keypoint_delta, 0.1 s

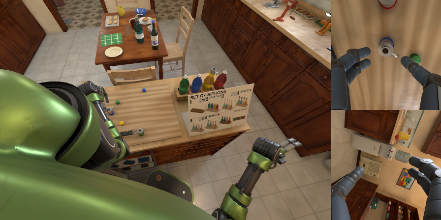R 606 635 166, 94 24 25, 12 -90 41, 80, tips 0 -49 146, 12 48 147, -12 48 147. L -405 727 490, 0 100 -6, -7 6 100, 53, tips 0 35 145, 12 -35 147, -12 -35 146. Base. Camera 835, 0 85 53, 100 0 0

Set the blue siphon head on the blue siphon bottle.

R500500500499504499500496502t500501500i500501500m500501500 L500515500498500505502500496t500500500i500500500m500499500 B500500500
